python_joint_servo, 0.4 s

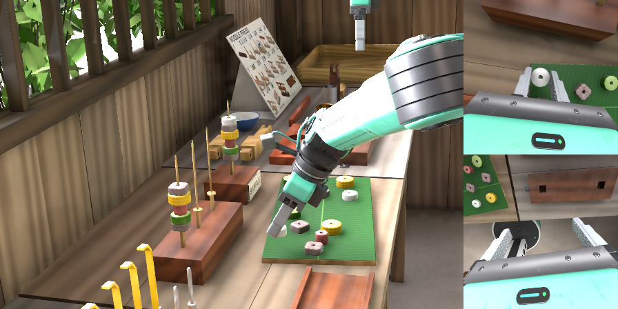R joints 103 73 -86 118 -79 103 -134, 472 -381 310, 0 0 -100, 0 -100 0, 110. L joints 93 41 -118 110 51 -55 -101, 623 178 71, 49 -6 -87, -12 -99 0, 32. Torso joints 603. Camera 476 1330 608, 18 -93 -32, -98 -17 -6
right.servo_j([1.794, 1.270, -1.499, 2.052, -1.379, 1.791, -2.336])
right.gripper.move(0.110)
left.servo_j([1.625, 0.716, -2.053, 1.918, 0.883, -0.959, -1.756])
left.gripper.move(0.032)
torso.move(0.603)

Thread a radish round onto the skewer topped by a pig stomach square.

left.servo_j([1.762, 0.746, -2.003, 1.819, 1.143, -0.965, -2.006])
left.gripper.move(0.030)
